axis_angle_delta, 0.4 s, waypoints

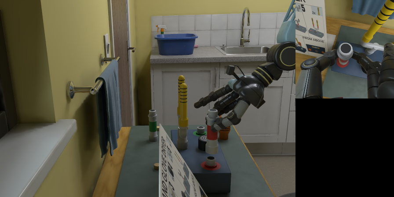R 711 189 226, 73 -10 -68, -14 -99 0, 25, tips 0 -26 175, 30 108 170, 0 22 178, -30 99 175. Camera 1135 987 577, -25 -92 -29, -96 27 -3

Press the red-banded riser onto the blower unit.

position: 0.1 0.4 -0.4; rotation: -0.15 0.13 0.98 0.5; gripper: 1.0; thumb: 0.0 2.8 -1.2; index: 0.0 0.1 0.0; middle: 0.0 -4.3 -2.3; ring: 0.0 0.0 0.0
